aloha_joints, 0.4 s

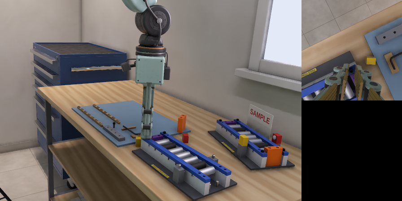R joints 14 62 80 0 38 20, 923 -216 77, 0 0 -100, 56 83 0, 15. Torso joints 264. Base. Camera 421 -951 429, 55 79 -27, 83 -56 6
[0.238, 1.079, 1.404, 0.005, 0.656, 0.358, 0.08, 0.264, 0.000, 0.000, 0.000]

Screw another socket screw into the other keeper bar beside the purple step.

[0.239, 1.079, 1.403, 0.005, 0.656, 0.217, 0.00, 0.264, 0.000, 0.000, 0.000]
